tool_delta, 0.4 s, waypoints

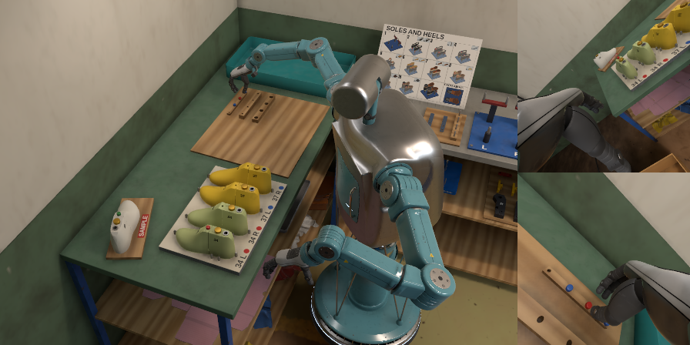R -123 1379 2058, 0 100 0, -92 0 38, 23, tips 15 28 124, 24 66 125, 7 66 125. L 51 1249 936, 0 100 0, 96 0 -28, 96, tips 15 12 123, 21 -106 124, 4 -106 125. Base. Camera 2246, -2 67 74, 100 3 0

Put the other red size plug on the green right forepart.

R501500536500500500501t500500500i500500500m500500500 L500500500500500500500t500500500i500500500m500500500 B500500500
